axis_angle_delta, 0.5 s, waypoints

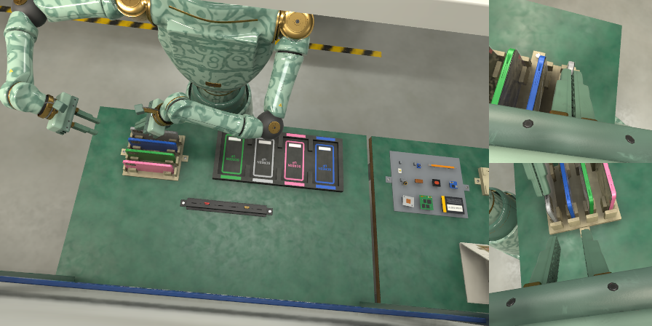R 439 -330 148, -3 71 -71, 100 4 0, 28. L 397 -209 103, 3 -70 -71, -100 -4 -1, 1. Base. Camera 862 115 1131, -35 3 -94, -12 99 8

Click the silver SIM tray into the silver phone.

right position: 0.0 0.0 0.0
left position: -0.1 0.0 -0.4; gripper: 1.7
base: 0.0 0.0 0.0
